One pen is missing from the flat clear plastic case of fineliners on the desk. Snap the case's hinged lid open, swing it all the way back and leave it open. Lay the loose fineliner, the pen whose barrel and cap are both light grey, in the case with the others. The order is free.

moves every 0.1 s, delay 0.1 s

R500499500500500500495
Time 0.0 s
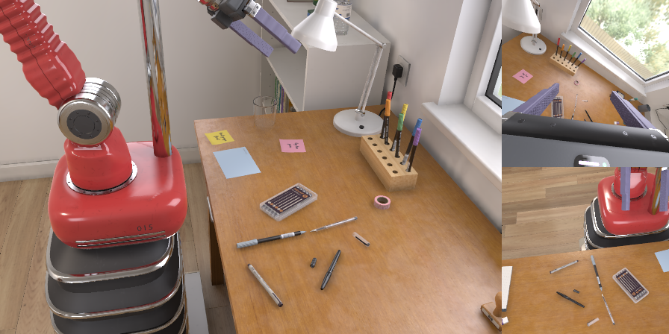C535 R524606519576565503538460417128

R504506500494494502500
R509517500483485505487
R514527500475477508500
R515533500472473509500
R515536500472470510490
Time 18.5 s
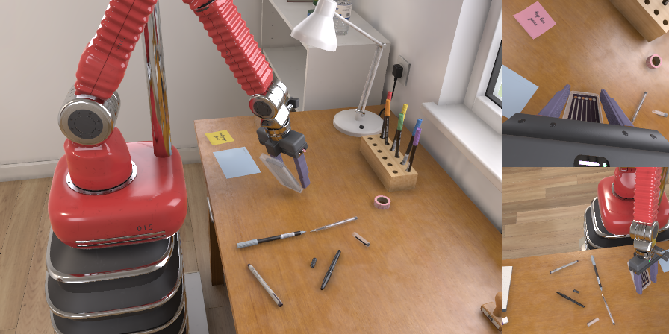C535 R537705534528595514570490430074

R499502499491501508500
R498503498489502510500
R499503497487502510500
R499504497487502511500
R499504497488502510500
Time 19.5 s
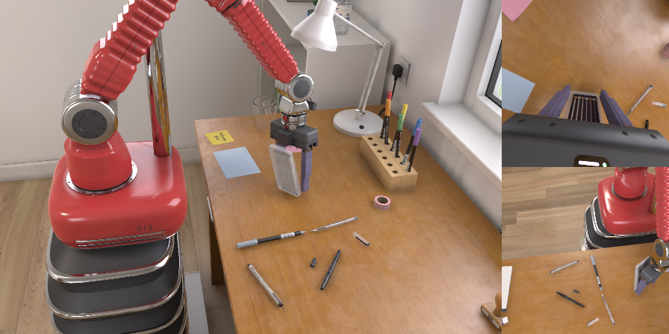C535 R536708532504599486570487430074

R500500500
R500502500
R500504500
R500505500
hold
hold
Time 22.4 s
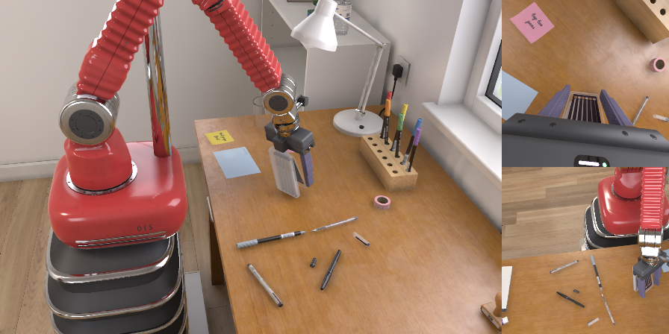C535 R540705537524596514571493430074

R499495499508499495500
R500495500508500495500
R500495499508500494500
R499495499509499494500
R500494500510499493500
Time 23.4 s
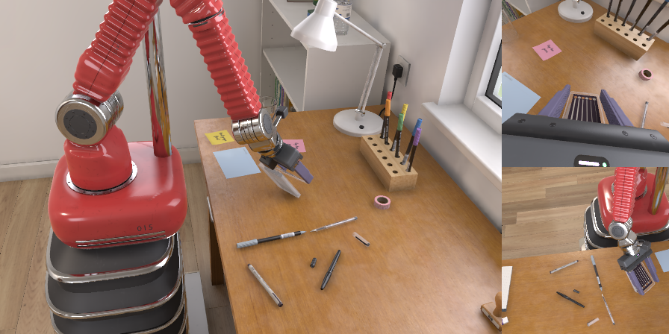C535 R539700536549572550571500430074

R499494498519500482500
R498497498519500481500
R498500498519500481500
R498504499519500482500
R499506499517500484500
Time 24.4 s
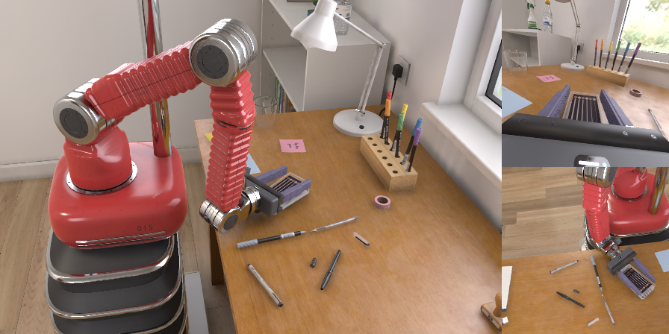C535 R539702534571511570570500429074

R499499501500500501509
hold
hold
hold
R500498500499499500509
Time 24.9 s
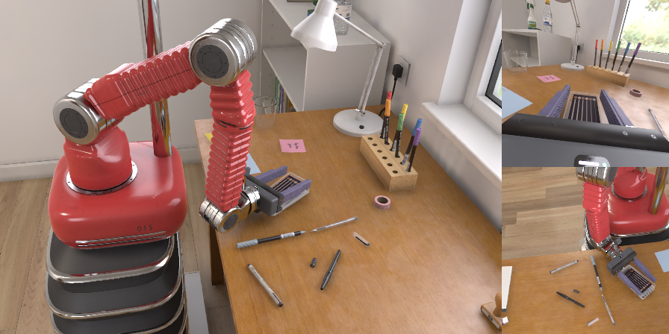C535 R539702534571511570570500429075

R499490500497499503500
R498480498495500505509
R494471494494500506500
R490467491495500505509
R487467488497500503500
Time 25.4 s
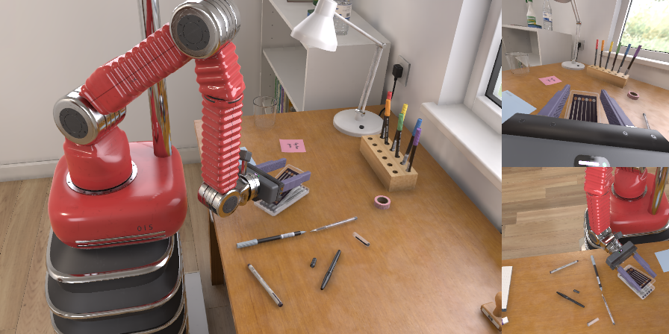C535 R537694533569521569571500429075

R485468485
R482470481503500496500
R479473479508500492500
R476477477513500488500
R475481475515499485500
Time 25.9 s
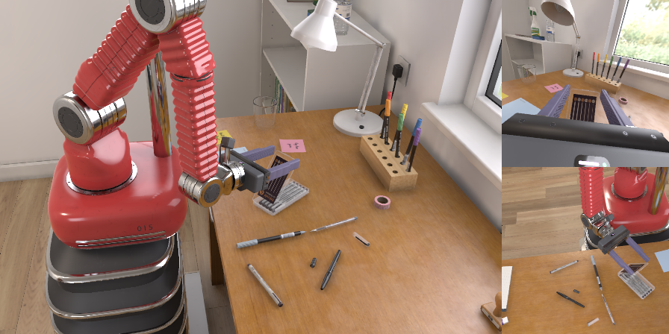C535 R526678522571510570570500429075

R474486473515499485500
R474491473514500486500
R478495478512500488500
R484498484509500491497
R492499491505500495500
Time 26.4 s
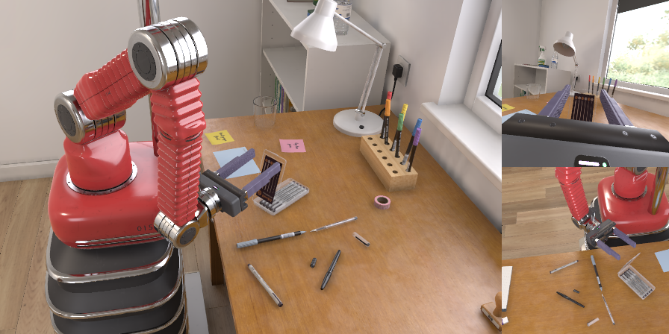C535 R514674510569480569571500429074

hold
R500499500500500500497
R500500501500500500500
R500499501500500500497
R500499500
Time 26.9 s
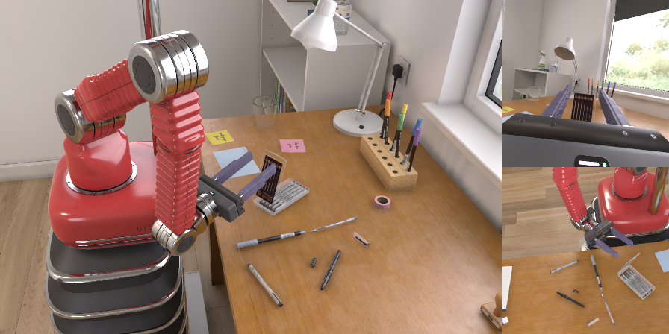C535 R514674509569478569571500429065

R500499500500500500497
R500499500
R500499500500500500497
hold
R500499500500500500497
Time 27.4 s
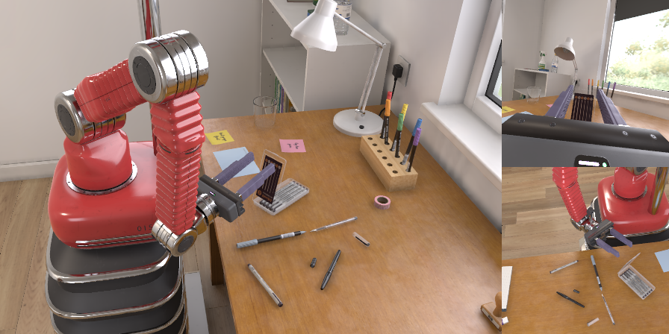C535 R514674509569478569571500429059

hold
R500499501500500500497
hold
R500499500500500500497
hold
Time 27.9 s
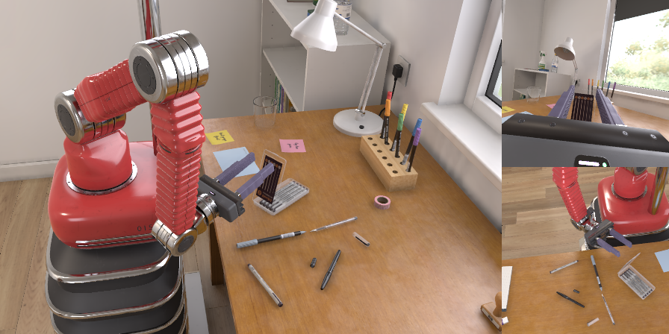C535 R514674509569478569571500429050

R500499500500500500497
hold
R499499500500500500497
hold
R500499500500500500497
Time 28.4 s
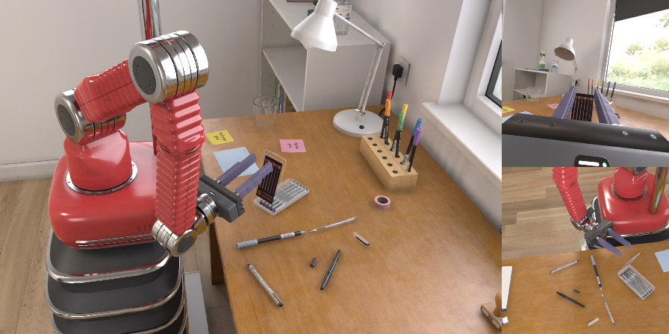C535 R514674509569478569571500429044

hold
R500498501500500500497
hold
R500499500500500500497
hold
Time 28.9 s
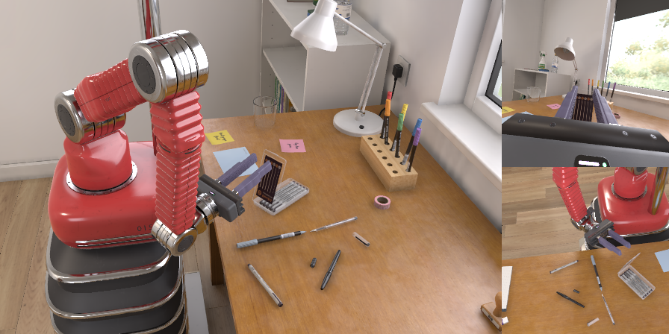C535 R514674509569478569571500429035

R500499500500500500497
hold
R500499501500500500497
hold
R500499500500500500497
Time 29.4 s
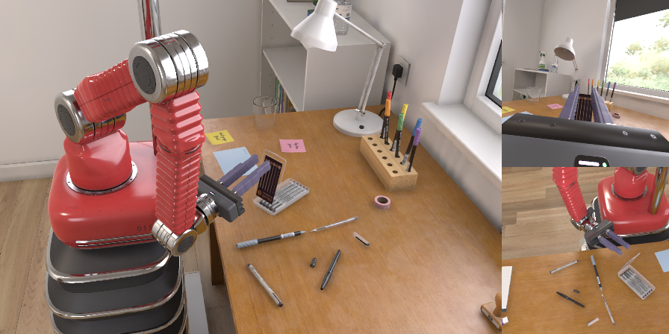C535 R514674509569478569571500429029

hold
R500499500500500500497
hold
R500499500500500500497
hold
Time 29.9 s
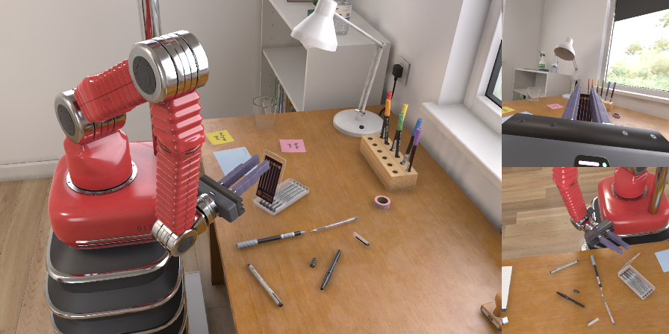C535 R514674509569478569571500429020

R500499500499500500497
hold
R499499501500500500497
hold
R500499500500500500497
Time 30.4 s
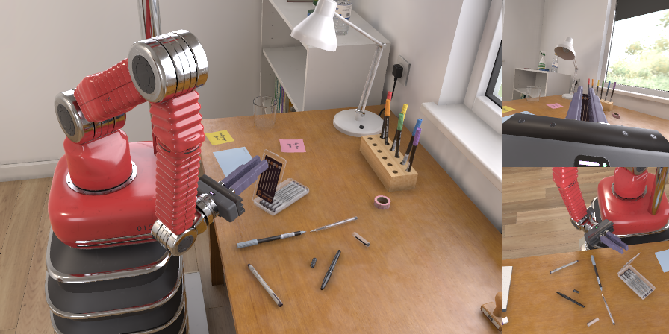C535 R514674509569478569571500429014

hold
R500499500500500500497
hold
R500498500500500500497
hold
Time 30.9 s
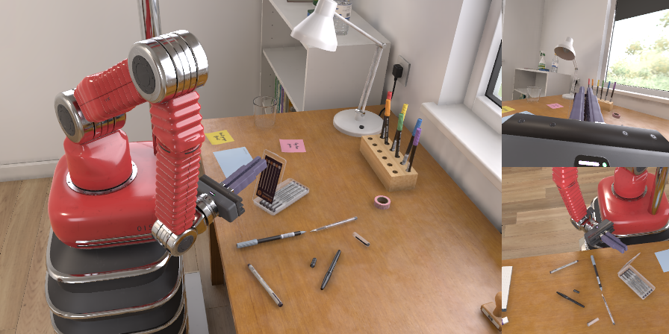C535 R514674509569478569571500429002

R500498501499500501527
R501494502495500505500
R502488502490500510500
R502485503488500512535
R503488504487500513500
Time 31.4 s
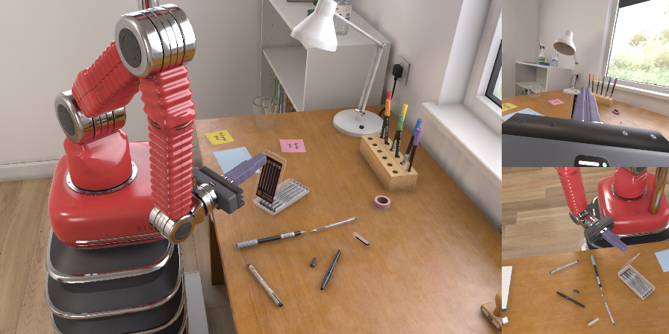C535 R514671510571491570571500429004

R504491504486499514500
R503492504486499514500
R504493505485500514500
R506495507484500515500
R507497508483500517500
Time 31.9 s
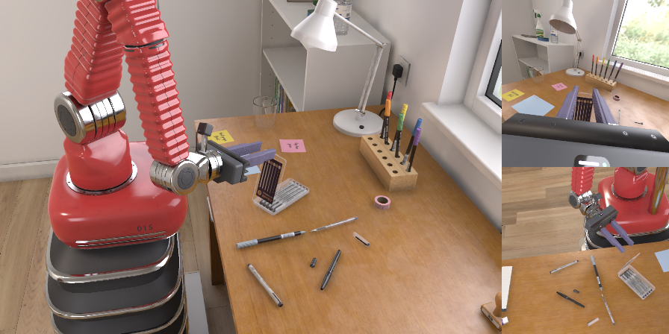C535 R517666513567530568571500430035

R508498508483500517500
R510499510482500518500
R512501513481500518500
R514501514481500518500
R515502514483500516500
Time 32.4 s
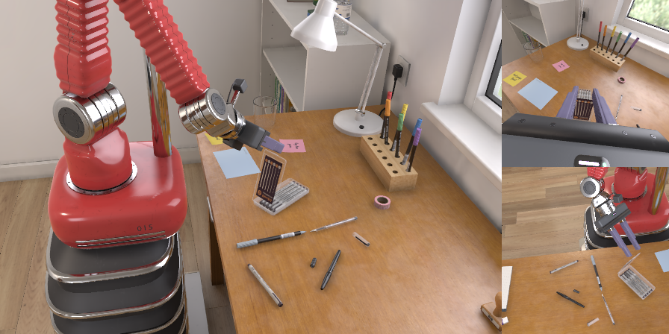C535 R522667518553566554571500430035

R516504514485501515500
R515507514485501514500
R514510513486500514500
R510516509488500512500
R504522504491501508500
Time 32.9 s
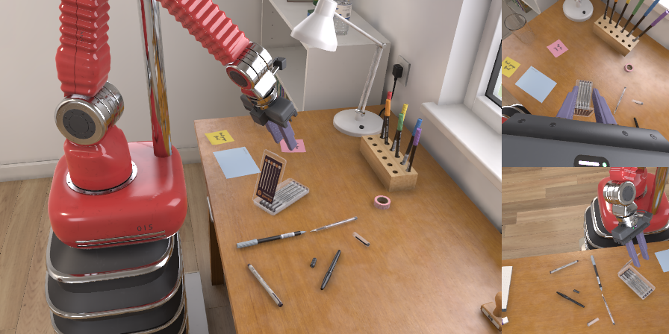C535 R530672526530590531571500430035

R495516495497501502500
R486506486503500497500
R479499480508500494500
R476498478510500491500
R475499476511500489500
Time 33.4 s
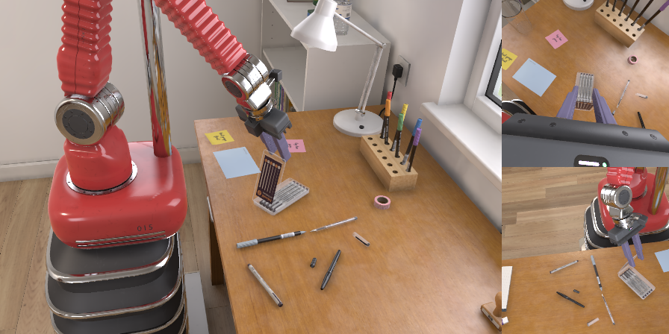C535 R524676520533588534571500429035

R474501475511500489500
R475505475510500490500
R475510475508500492500
R474514474505500496500
R474515473
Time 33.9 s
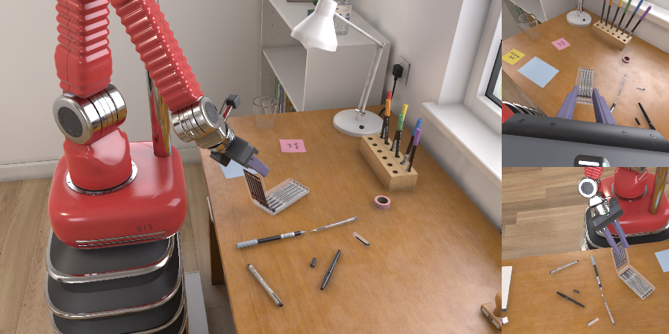C535 R511679506548573548571500429035

R475518475
R476522476
R478527478
R480530481
R484534485499500500500
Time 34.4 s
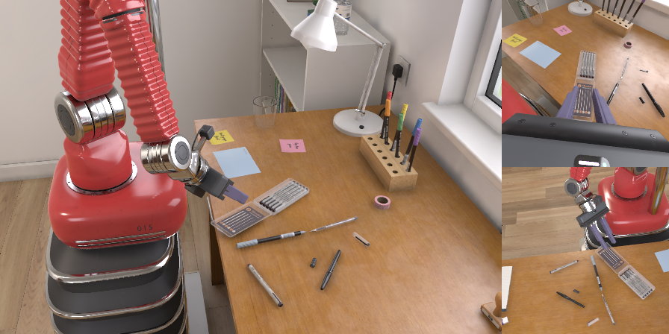C535 R498690494548573549571500429035

R487536487
R491532491
R495525495
R498515498
hold
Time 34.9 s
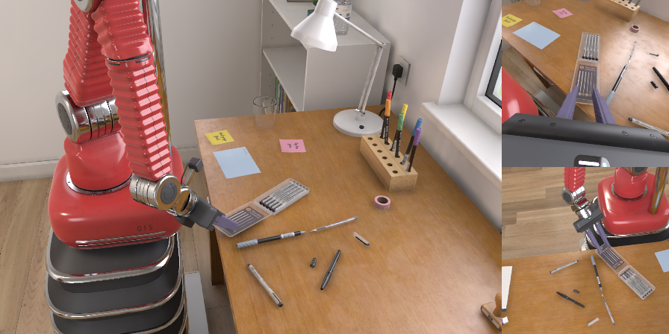C535 R493707489549573549571500429035

R500500500
hold
hold
R501487502
R502474503
R504464505
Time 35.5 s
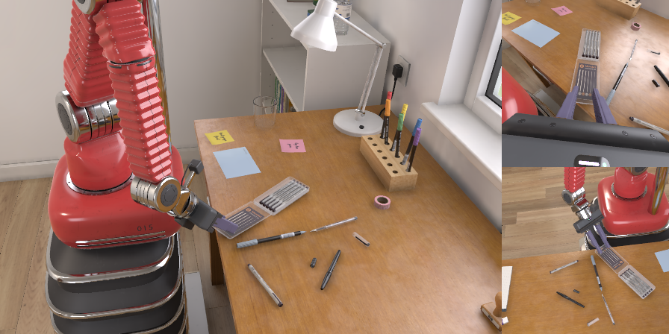C535 R493706489549573548571500429035

R507463504499501501500
R511475492497509506500
R514489478494519511503
R517494468492528512500
R519492464491533511504
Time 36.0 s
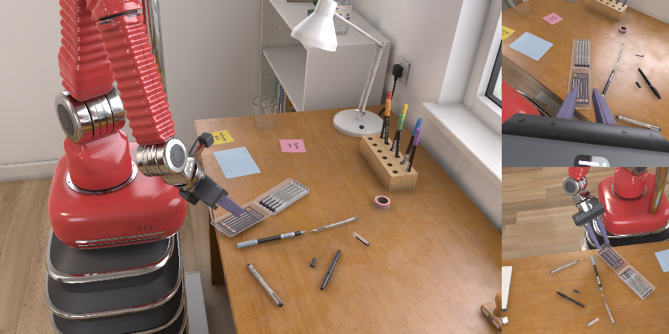C535 R498692486548579538560502420035

R518490464492535508500
R517489466494535504500
R515490470495535502500
R513493474497533500500
R511495477497532499500
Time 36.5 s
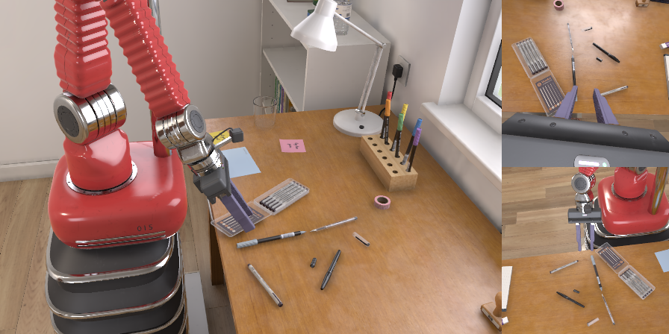C535 R507688468548588499504496400039

R507498481498528498500
R505499489499519498500
R501501494499512499500
R501501495499509499500
R501501495500509499500
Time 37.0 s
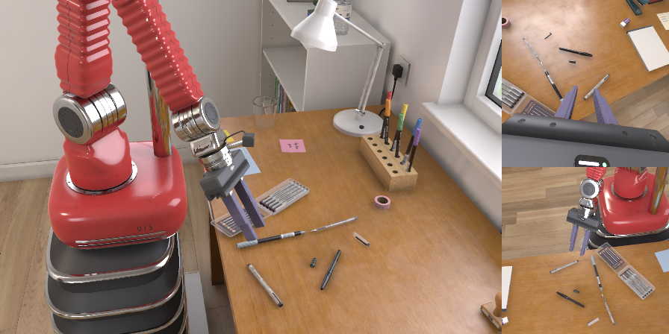C535 R510688460544587476461494408039

R502502495500509498500
R502502496499509498500
R502502496499509498500
R501502496499509498500
R500504494499512498500
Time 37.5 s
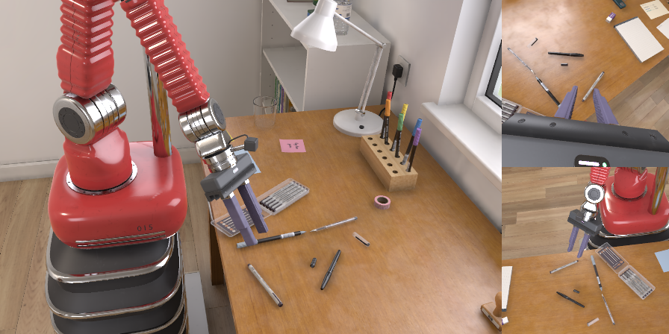C535 R511690457541586469447495415039

R500508492498518496500
R500512490498524495500
R499514491498525494500
R498513493497522494500
R498509496497516495500
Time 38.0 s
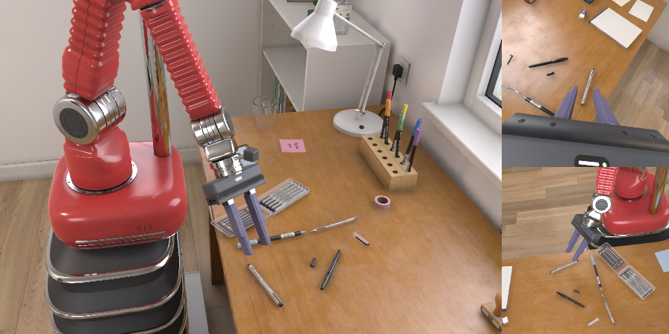C535 R511696453533581452419498441039

R499503498498508497500
hold
hold
hold
R503506496500500500497
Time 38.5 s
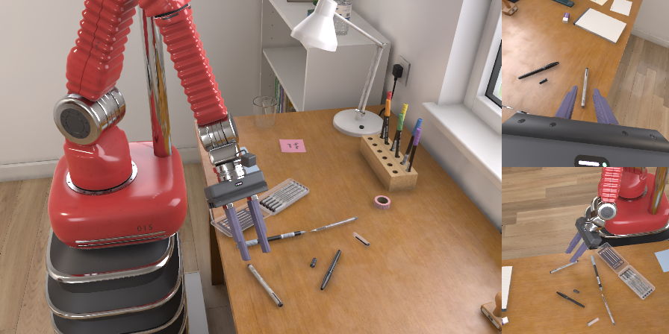C535 R510698452531579447413500450039

R507513492500501500492
R509519488
R508520488500501500500
R506518490
R504513494
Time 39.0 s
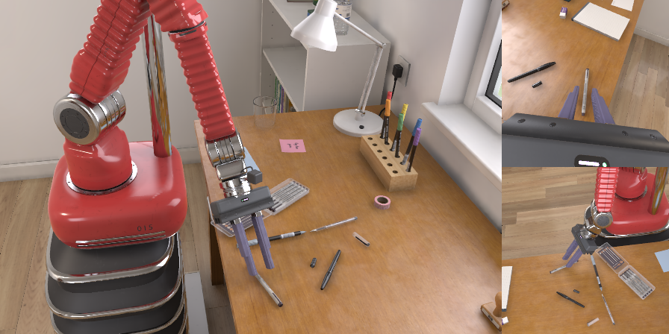C535 R514707447530579446413500451031

R502507497
hold
hold
hold
R500500500
R500502500
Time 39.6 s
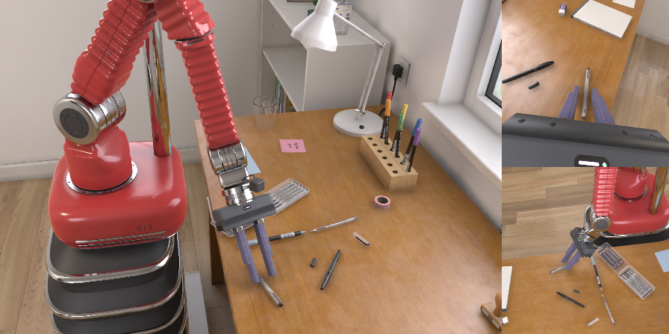C535 R514709446530579446413500451031

R500504500
R500505500
R500505500
R500505500
R500499500
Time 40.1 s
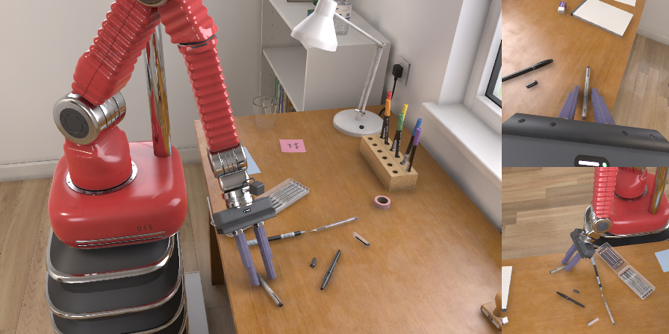C535 R514711446530579446413500451031

hold
hold
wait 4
R500498500500500500496
hold
R500498500500500500496
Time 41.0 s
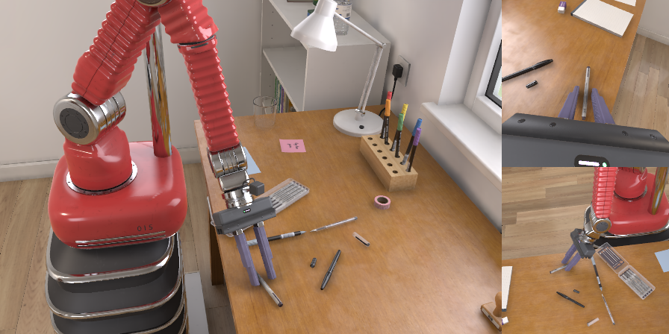C535 R514711446530579446413500451031

hold
R500499500500500500496
hold
R500499501500500500496
hold
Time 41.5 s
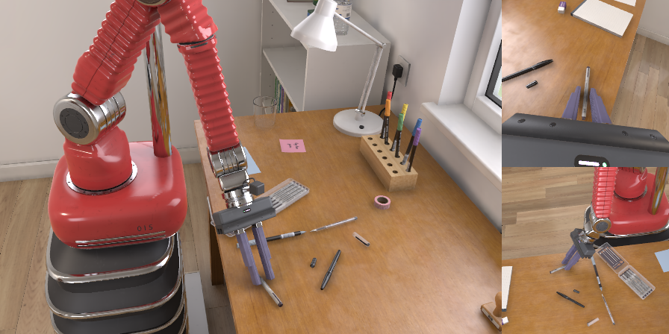C535 R514711446530579446413500451023

R500499500500500500496
hold
R500499500500500500495
hold
R500499500500500500497
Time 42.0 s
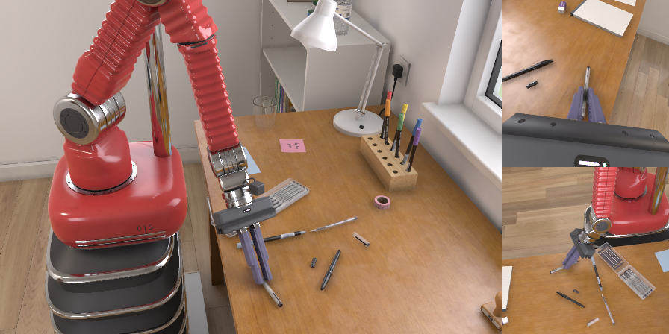C535 R514711446530579446413500451010

hold
hold
hold
R500492500
R500484500
R500474500
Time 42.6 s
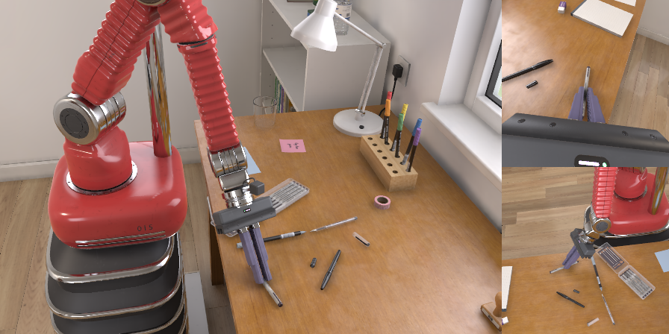C535 R514710446530579446413500451009

R499467500
R500461501
R502461503500499500500
R510471515501489502500
R519483530502478504500
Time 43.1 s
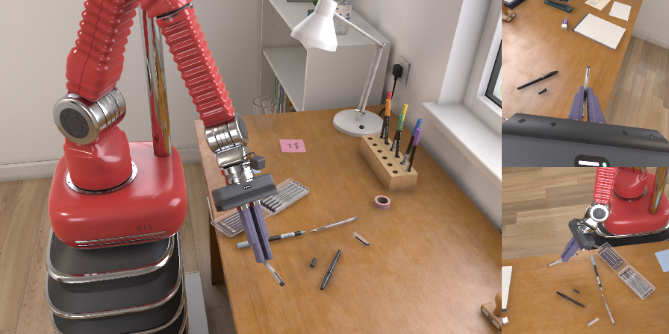C535 R515692447531579447414500449009

R525489544502469505500
R527489554502463505500
R523490557501462505500
R518492556501463504500
R512496554501464503500
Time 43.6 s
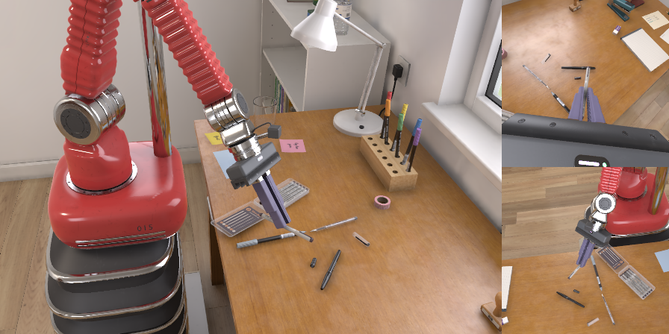C535 R526687469546583469451495413009

R507500553501465503500
R503502552501466503500
R499505554502466502500
R495508556502465502500
R490511560503463501500
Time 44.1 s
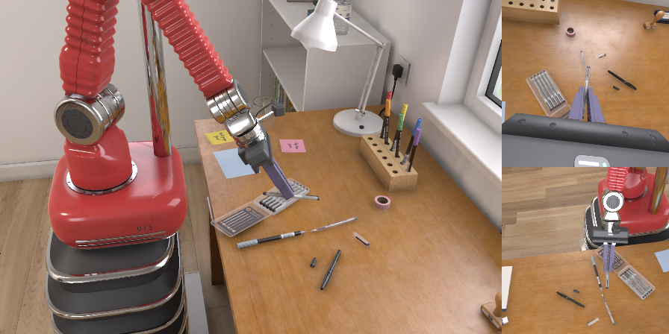C535 R530687496551586501511495401009

R485513563504460501500
R483512556504464500500
R484509543504472500500
R489514526504483500500
R495522511
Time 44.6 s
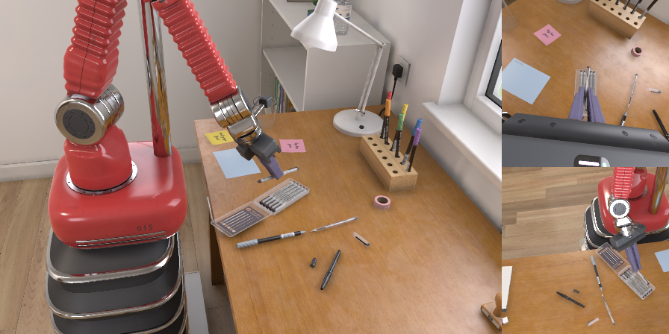C535 R523693525540585533566498425009

R498523502
R499516500
R499508500
hold
hold
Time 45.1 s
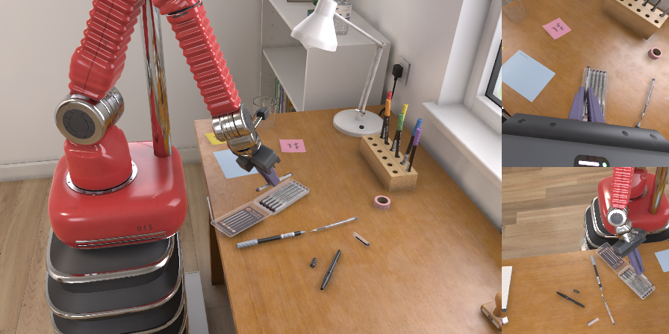C535 R522702528537585538571500429009

hold
R500502501
R499506503
R499509503
R499510501
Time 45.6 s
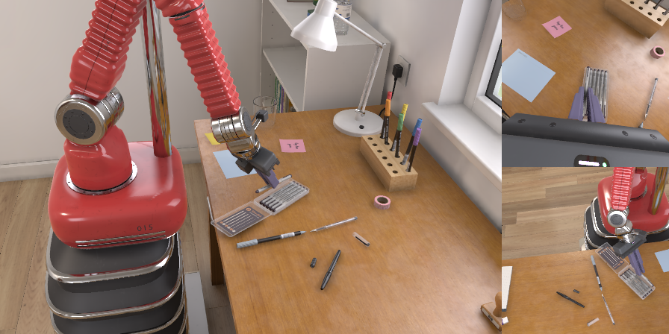C535 R522705528537585538571500429009

R500509500
R500506500
hold
R500500500500500500511
hold
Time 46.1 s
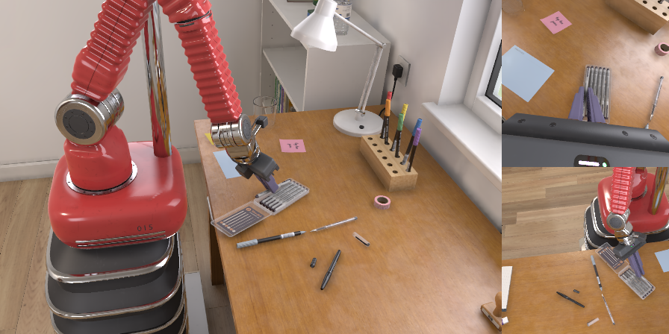C535 R522708528537585538571500429009

hold
hold
hold
hold
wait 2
R499482500500500499508
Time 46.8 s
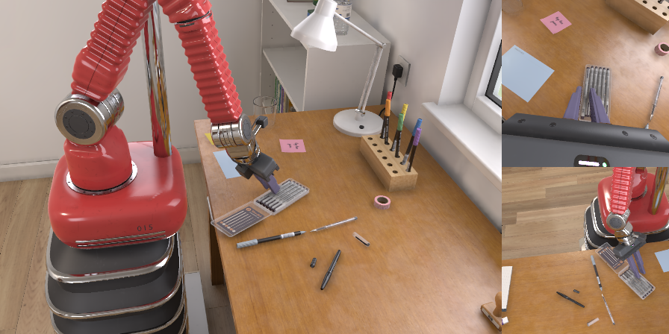C535 R522708528537585538571500429020

R499464500500500499536
R496450497501500499500
R493447493502500499540
R491454491502500499540
R492467493501500500535
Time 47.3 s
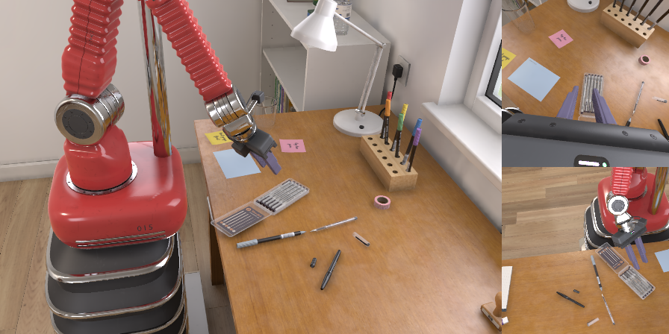C535 R520687526540583539571500429039

R495483496
hold
R500499500
hold
hold
